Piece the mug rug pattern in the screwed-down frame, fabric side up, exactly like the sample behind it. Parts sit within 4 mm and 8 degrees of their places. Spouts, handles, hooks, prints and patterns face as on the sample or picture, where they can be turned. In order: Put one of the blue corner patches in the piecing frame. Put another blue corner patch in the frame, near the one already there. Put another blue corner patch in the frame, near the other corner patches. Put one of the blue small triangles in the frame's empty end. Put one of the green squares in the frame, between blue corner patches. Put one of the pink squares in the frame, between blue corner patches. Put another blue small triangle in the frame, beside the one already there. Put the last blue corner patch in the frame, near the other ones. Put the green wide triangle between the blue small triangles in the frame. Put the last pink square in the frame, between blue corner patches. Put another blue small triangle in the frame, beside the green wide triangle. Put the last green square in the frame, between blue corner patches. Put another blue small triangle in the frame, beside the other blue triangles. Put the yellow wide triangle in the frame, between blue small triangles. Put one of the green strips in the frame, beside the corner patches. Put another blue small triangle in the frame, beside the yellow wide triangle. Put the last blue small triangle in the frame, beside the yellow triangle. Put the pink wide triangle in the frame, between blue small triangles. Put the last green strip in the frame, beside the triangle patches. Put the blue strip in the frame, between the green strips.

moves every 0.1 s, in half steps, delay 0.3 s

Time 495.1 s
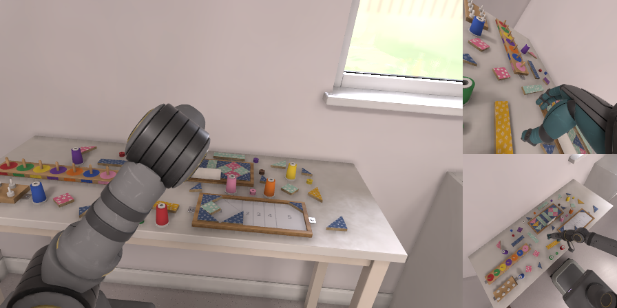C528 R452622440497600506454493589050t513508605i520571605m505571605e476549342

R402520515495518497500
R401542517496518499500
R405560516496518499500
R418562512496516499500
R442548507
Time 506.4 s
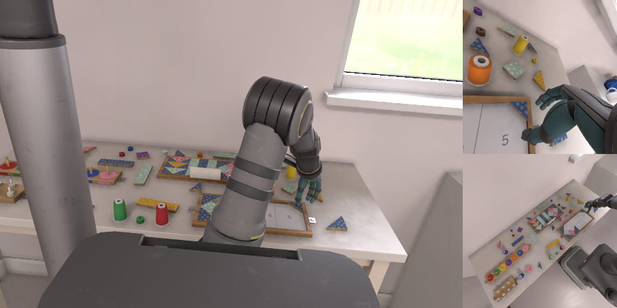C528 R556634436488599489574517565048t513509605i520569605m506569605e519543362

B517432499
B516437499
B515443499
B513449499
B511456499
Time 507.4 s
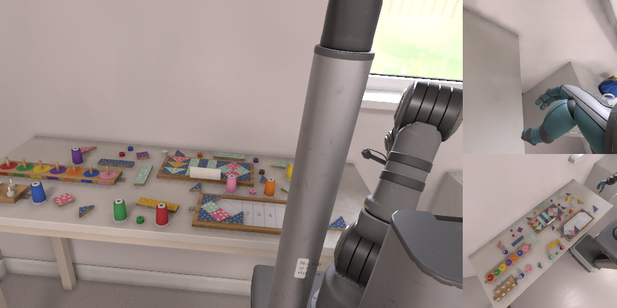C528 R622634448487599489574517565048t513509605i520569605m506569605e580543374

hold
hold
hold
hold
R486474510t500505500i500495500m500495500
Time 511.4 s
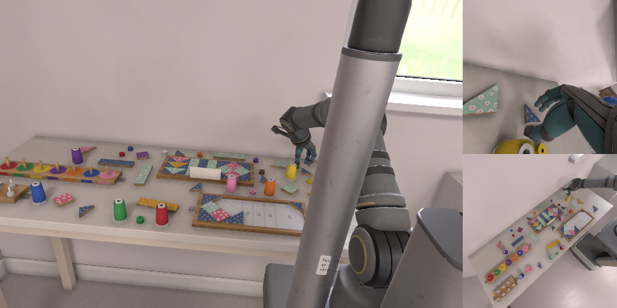C528 R567635494500600500581500559037t512515605i520564605m506564605e566562405

R505528503
R502524501
R500518500
hold
hold
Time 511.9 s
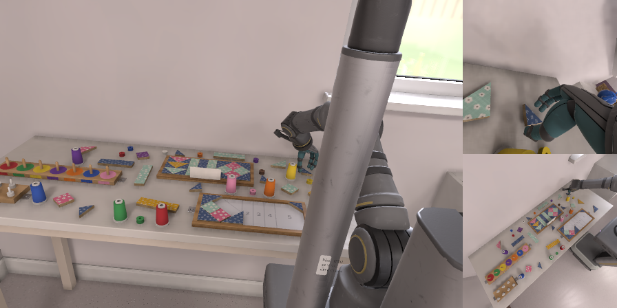C528 R570640495500600500585500553037t512515605i520564605m506564605e566565407

hold
R502498499
hold
hold
R501500498
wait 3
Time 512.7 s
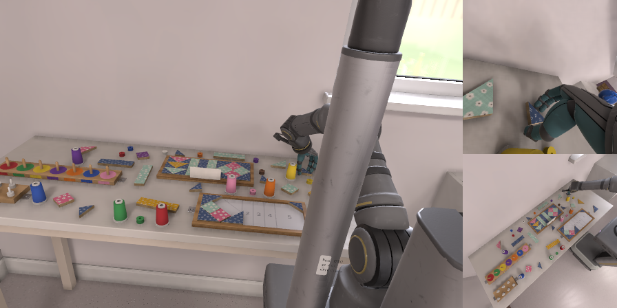C528 R570642495500600500585500553037t512515605i520564605m506564605e565566407

Rt500504500i500498500m500497500
Rt500506500i500495500m500495500
hold
Rt500505500i500495500m500495500
Rt500501500i500498500m500498500
Rt500502499
Ri500501500
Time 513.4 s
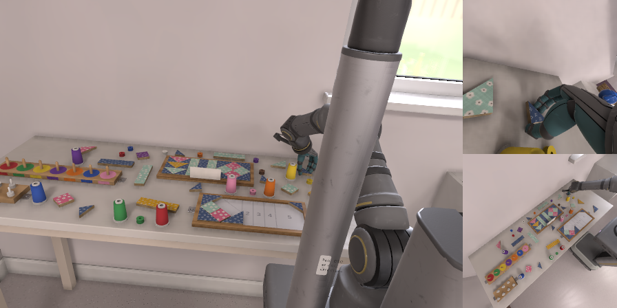C528 R570642494500600500585500553028t512519605i520560605m506560605e565565407

Rt500503499i500499500
hold
Rm500499500
hold
hold
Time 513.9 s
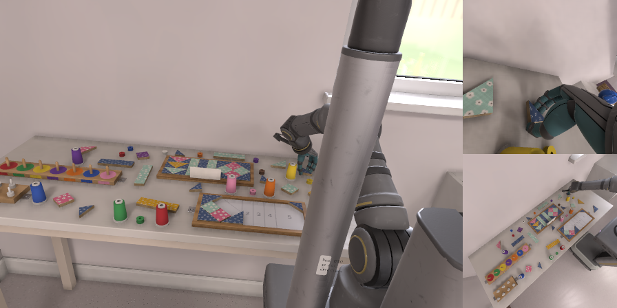C528 R570642494500600500585500553025t513521604i520559605m506558605e565565407

hold
Rt500502500
hold
hold
Rm500499500
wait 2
Rt501500500m500501500
Rt500495500i500503500m500504500
Rt500491500i500507500m500508500
Rt500490500i500508500m500508500
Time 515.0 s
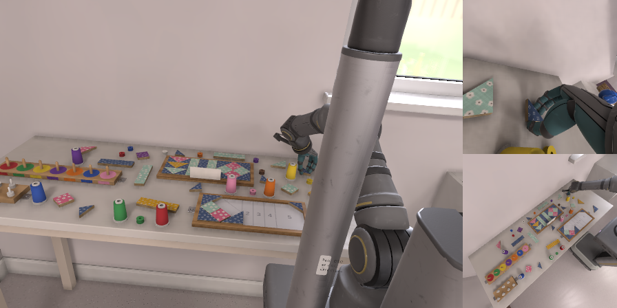C528 R570642494500600500585500553021t513524604i520558605m506557605e565565407

Rm500506500
hold
hold
hold
R502492499
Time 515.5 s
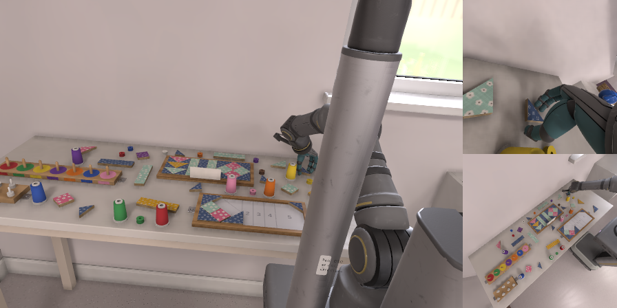C528 R570642494500600500585500553038t513514604i520566605m506565605e565565407

R502482499
R502468499
R502460499
R502464499
R502478499
R500492500
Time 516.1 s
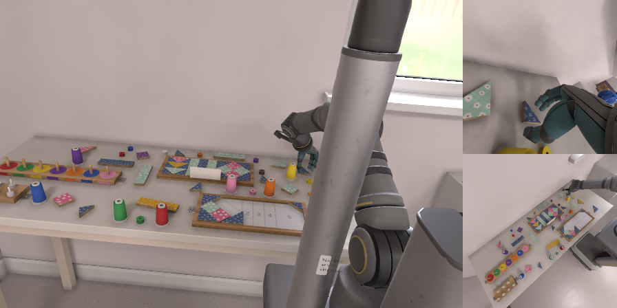C528 R570639494500600500585500553041t513513604i520566605m506566605e565564406

hold
hold
R502500499
R501502502500506500500t500502500i499499500m500499500
R499506504498516501500t500503500
R495512506498526501500t500501500i500499500
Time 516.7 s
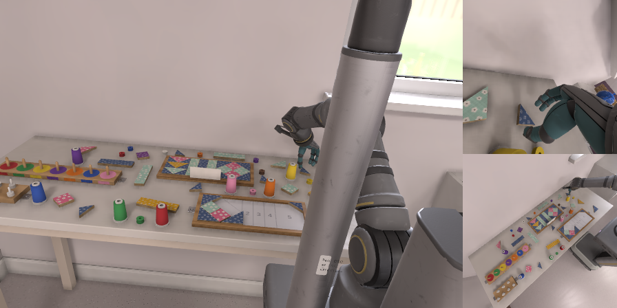C528 R570635494500600500585500553041t513513604i520566605m506566605e566563405

R494518508500530500500t500502500i500499500m500499500
R495524506500526500500t500500501i500498500m500498500
R499528502500516500500t500502500i500499500m500499500
R502526499t500499500i500499500m500499500
R502518499
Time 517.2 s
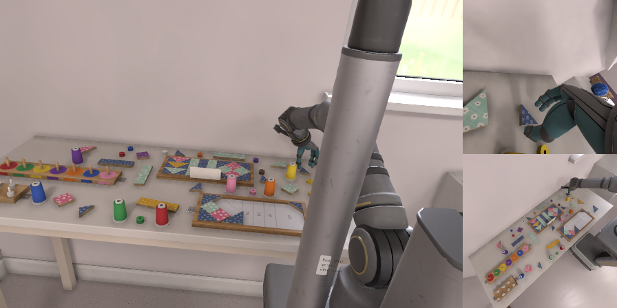C528 R569637495500600500591500542038t513515604i520565605m506565605e564568408

R502510499t500499500
hold
hold
hold
R501500502
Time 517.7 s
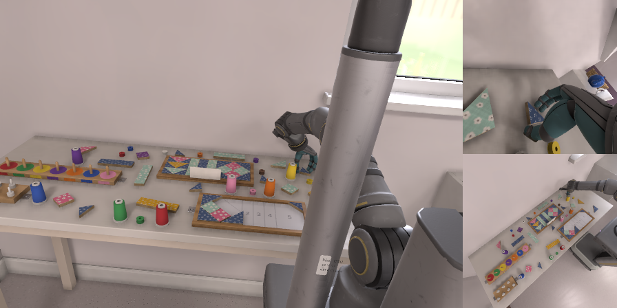C528 R569642496500600500594500535037t513515604i520564605m506564605e562572411

hold
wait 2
R500498500t500503500i500497500m500497500
Rt500505500i500495500m500495500
Ri500495500m500495500
Rt500504500i500495500m500495500
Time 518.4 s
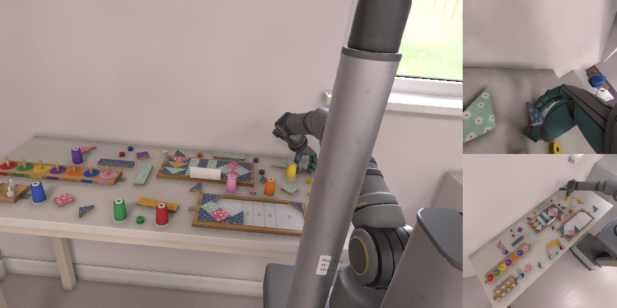C528 R569643496500600500594500535037t513515604i520564605m506564605e562572411

Rt500504500i500496500m500496500
Rt500499500i500499500m500499500
Rt500501500
hold
Rt500503500i500499500m500499500
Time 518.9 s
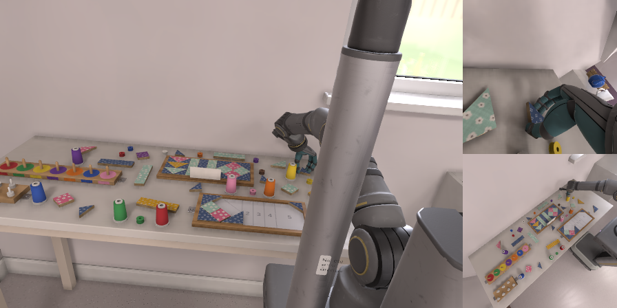C528 R569642496500600500594500535025t513520604i520558605m506558605e562572411

hold
Ri500498500m500498500
hold
R502496499m500498499
R502474499
R502448499
R499418496500504500500
R494406487501508502500
R485416471499518502500
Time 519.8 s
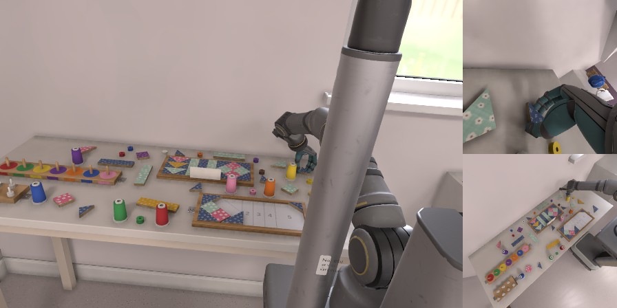C528 R569641496500600500594500535025t513519605i520557606m506557605e562572411

R477436453499530504500
R469464440497538505500
R468482435497542505500
R467496433497544505500e495480483
R467500431499544504500
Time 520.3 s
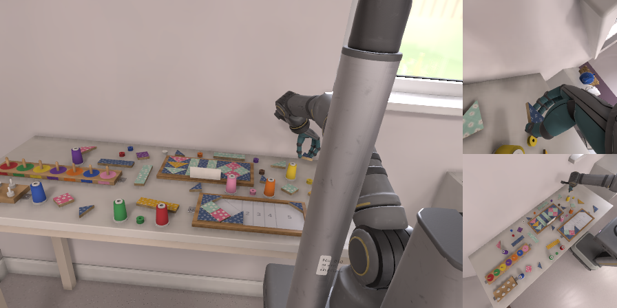C528 R567624492499600500596501527025t513519605i520557606m506557605e562565407

R467500431500544506500
R465500431500544506500
R467498431500544506500
R467498431500544506500
R467500431500544506500
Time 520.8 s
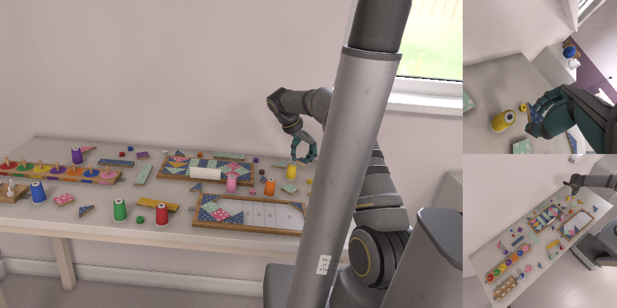C528 R560622478495600500600505497025t513519605i520557606m506557605e560560402

R467500433500544506500
R465500433502544506500
R465498431502544506500
R467500431501544504500
R467502433501544504500
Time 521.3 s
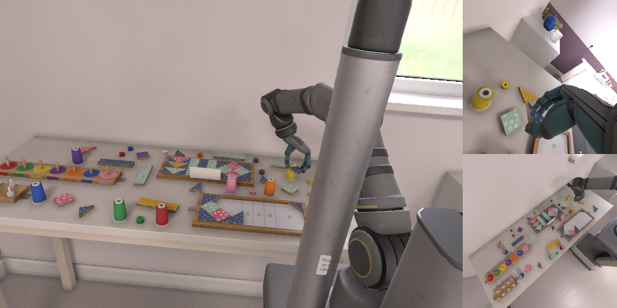C528 R551622462491599504592510461025t513519605i520557606m506557605e559554397

R468514436501542504500
R471530444502536506500
R482552460501526504500
R491568478501514502500
R498564492
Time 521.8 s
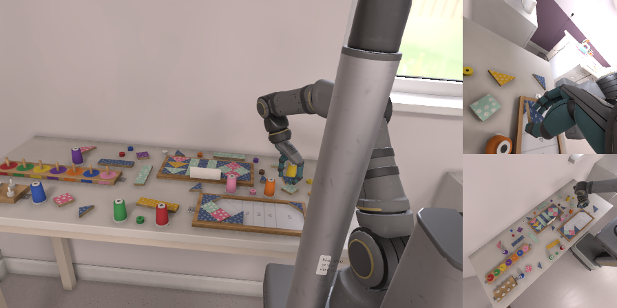C528 R543623447490599510573514433025t513519605i520557606m506557605e558549390

R499548498
R502524499
hold
R502500501
hold
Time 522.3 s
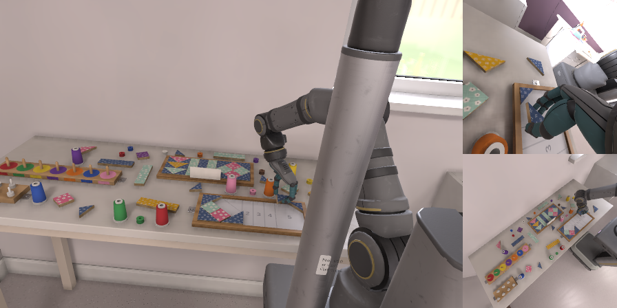C528 R540635441490599511565515425025t513519605i520557606m506557605e557550391

hold
R501498502502500499500
R499500502504502499500
R498502501505502496500
R500506500
R502510499
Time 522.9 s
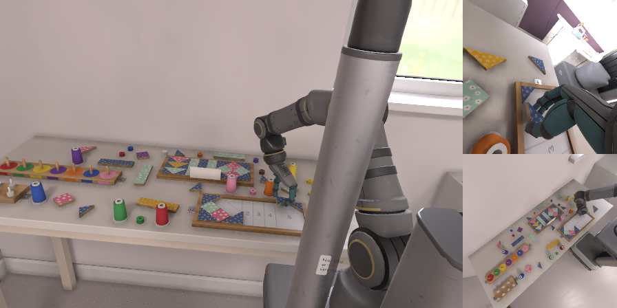C528 R540637442490599512565516425025t513519605i520557606m506557605e557551392

R502514501
R502514499
R502512499
R502508499
Rm500499500
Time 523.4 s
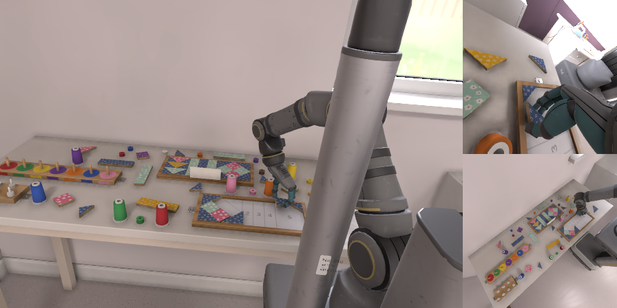C528 R540638442491599514564516425025t513519605i520557606m506557605e557551392

Rt500501500i500499500m500499500
Rt500499500i500501500m500501500
Rt500498500i500502500m500501500
Rt500498500i500503500m500502500
Rt500497500i500503500m500503500
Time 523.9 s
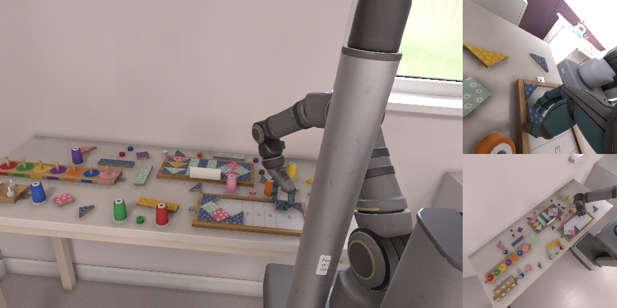C528 R540640442492599514564516425025t513519605i520557606m506557605e556551392

Ri500504500m500504500
hold
hold
Rt500500499
hold
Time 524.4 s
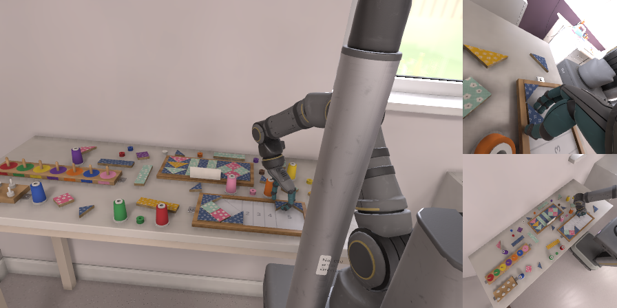C528 R540640442491599514564516425032t513516605i520561606m506561605e556551392

R499500504499498502500t500501500
R496500507497496505500
R496500507
R498498507499496502500
R499498504
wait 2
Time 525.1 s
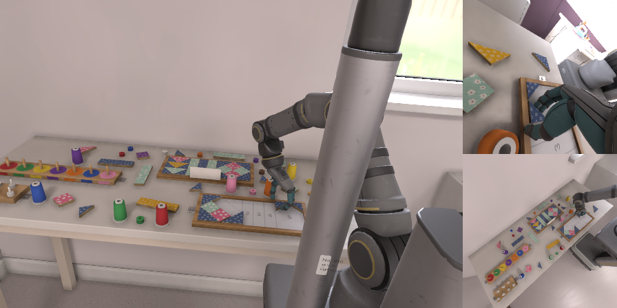C528 R539640443489599513565517426033t513516605i520563606m506562605e556552393

hold
R504484499e510496497
R505466496t500498500i500502500m500502500
R505446496t500493500i500506500m500506500
R509434495
R524426489498500499500
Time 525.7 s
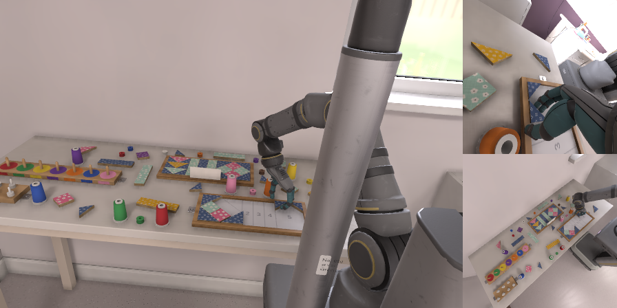C528 R539640443489599512566517427033t513517605i520563606m506562605e556552393

R544424480495500497500
R566446470492500494500
R581472463492500494500
R588494461491500492500
R590500460491498492500
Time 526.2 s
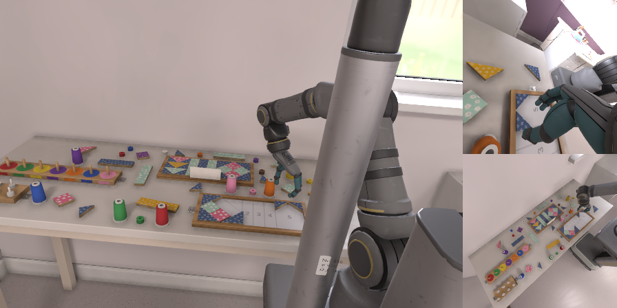C528 R543626441490599512566516427045t513510605i520568606m506568606e560547387

R590510460491498492500
R590522458491498492500
R590546458491500492500
R587564461491500492500
R572562468494500493500
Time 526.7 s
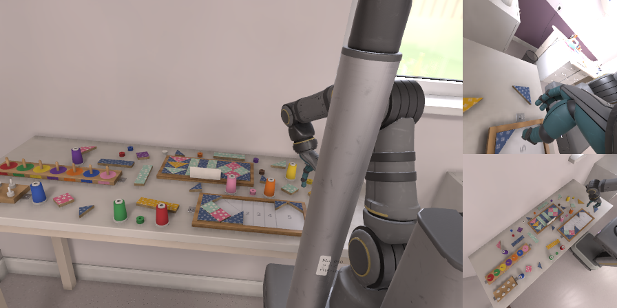C528 R559622433494600506567509426046t513510605i520568606m506568606e565542379

R553546476
R528524487
R513510494499500498500
hold
hold
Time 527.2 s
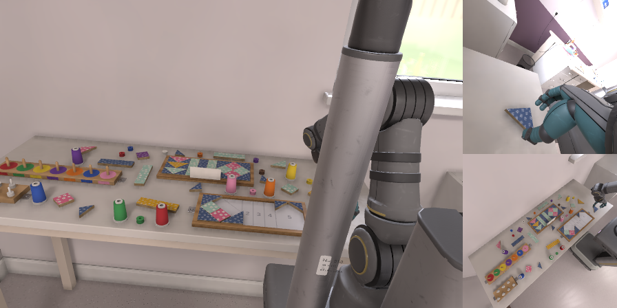C528 R579634424499600500568501426046t513510605i520568606m506568606e568542378

hold
R501512502
R502524499500498500500
R502534499
R502532499
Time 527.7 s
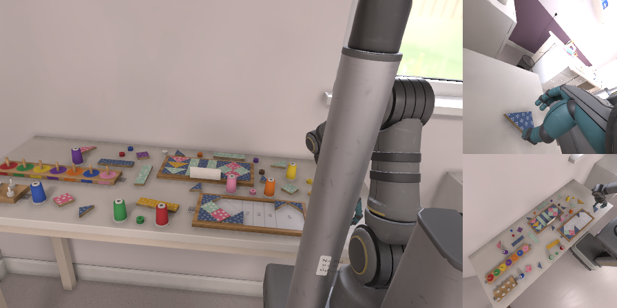C528 R580635423500600500568500426046t513510605i520568606m506568606e568542378

R501524502
R501516502
hold
R502504499
hold
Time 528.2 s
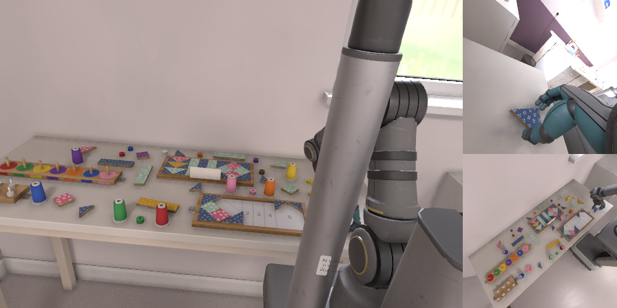C528 R580642423500600500568500427046t513510605i520568606m506568606e567543382

Rt500506500i500495500m500495500
hold
Rt500506500i500494500m500495500
Rt500505500i500494500m500494500
Rt500505500i500494500m500494500
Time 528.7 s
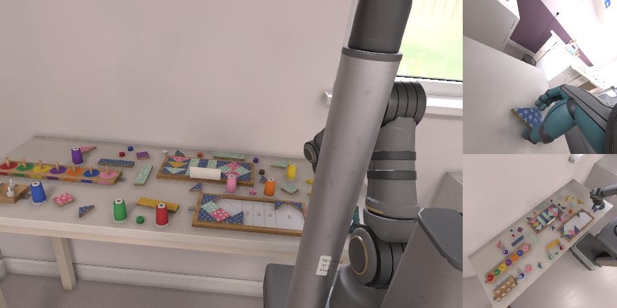C528 R580642423500600500568500427041t513512605i520566606m506566606e567544382

Rt500501499i500498499m500499499
Rt500503499i500498499m500500499
hold
hold
hold
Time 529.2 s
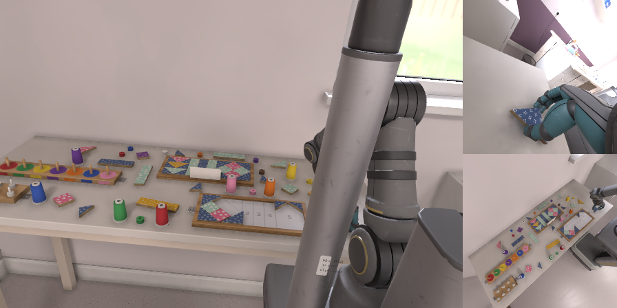C528 R580642423500600500568500427034t513515605i520561606m506561605e567544382

R500474500
R496446501500498500500
R483416505500488500500
R466406510498478499500
R448416516498468499500
R436438517497462497500
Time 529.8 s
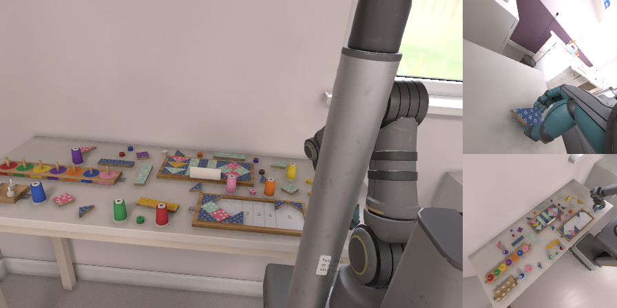C528 R580639423500600500568500427034t513515604i521561605m506562605e567543380

R429466519497456497500
R427484520497454497500
R429496519497454497500
R429500519499456498500
R429502519499456498500
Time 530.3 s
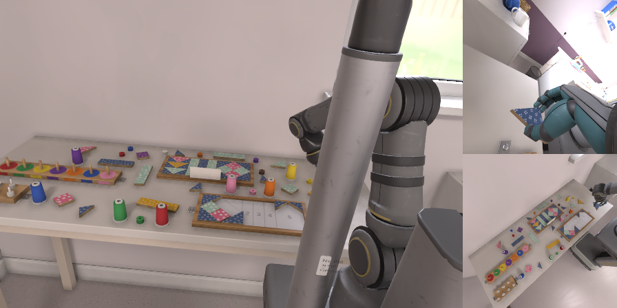C528 R569623426502600499584498445034t513515604i521561605m506562605e565540373

R429500519499456498500
R429500519499456498500
R429500519499456496500
R429500519501456498500
R429500519501456498500
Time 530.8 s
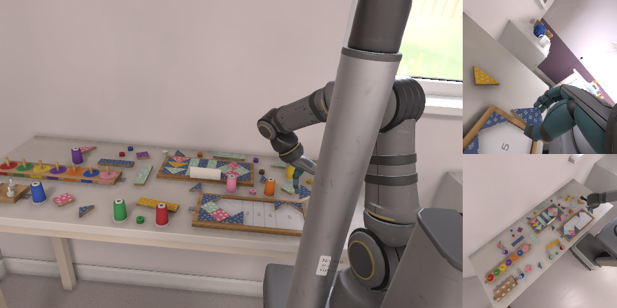C528 R555622430504600499596495474034t513515604i521561605m506562605e561541375

R429498519501456498500
R430500519501456498500
R429500519501454498500t502503500i499498500m500499500
R430502519501454498500
R430514519501454498500e481516520
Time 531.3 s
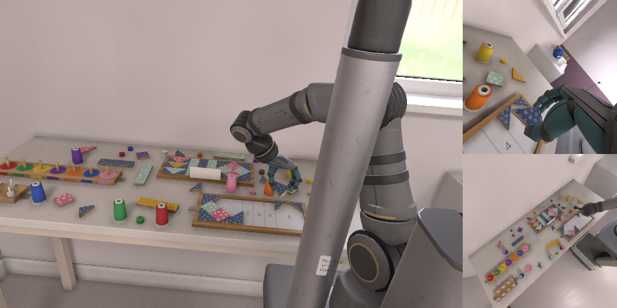C528 R537622435508600501599492511034t513515604i521561605m506562605e556543378

R430530519501456498500
R430552519501456498500
R432566518503458497500t499503500
R444564515502464499500
R462548512502474499500
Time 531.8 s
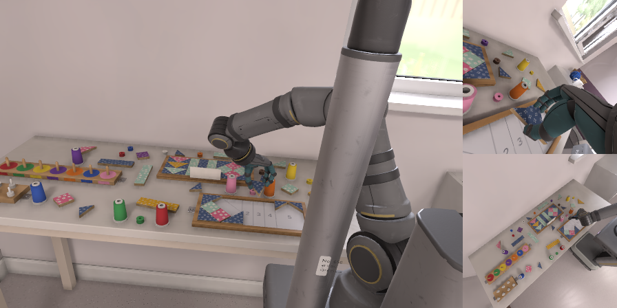C528 R521625439509599505589490544034t514515605i520561606m506562605e551546381

R481526506
hold
R500500500501498502500
hold
hold
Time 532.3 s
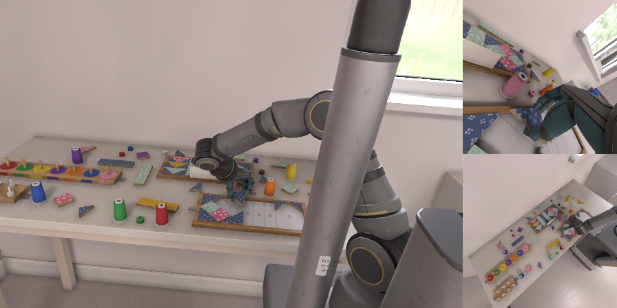C528 R509636442510599508576487564034t513515605i520561606m506562605e545552387

R502502501
R502506501498498501500
R502512501
R502514501
R502514499
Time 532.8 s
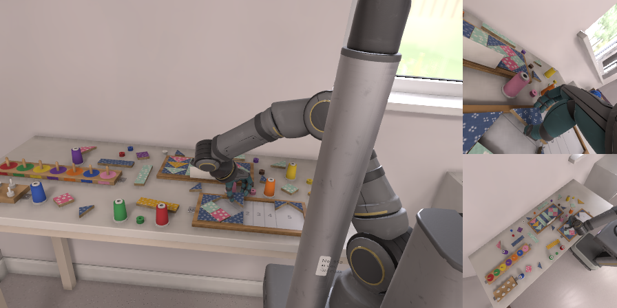C528 R509636442509599508575488565034t513515605i520561606m506562605e545552386

R500512500
hold
Rt500502500i500499500
R502500501t500501500
Rt500499500i500501500m500501500
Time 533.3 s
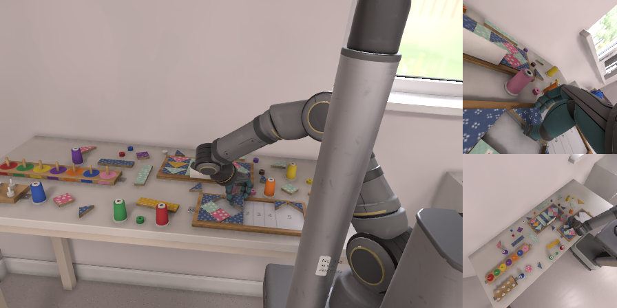C528 R509639442509599508575488566034t513515605i520561606m506562605e544553387

Rt500499500m500502500
Rt500498500i500502500m500503500
Rt500497500i500503500m500503500
Rt500496500i500505500m500503500
Rt500498500
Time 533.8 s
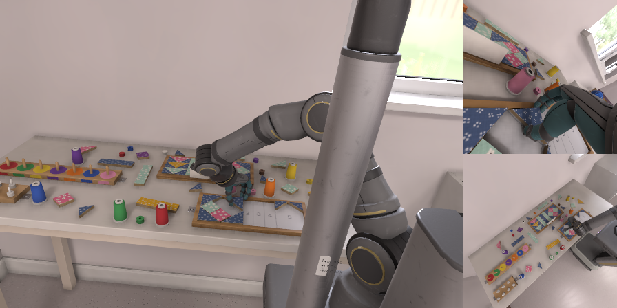C528 R509640442509599508575488566036t513514605i520562606m506563605e544553388

hold
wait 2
R506498498
R511498497
R512498498
R509500503
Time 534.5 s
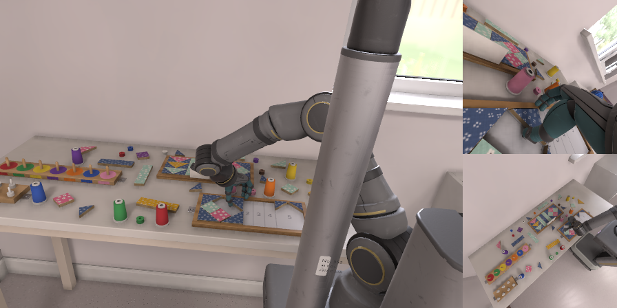C528 R509640442509599508575488566043t513511605i520567606m506567605e544553388

R506500505
hold
hold
hold
R500484500
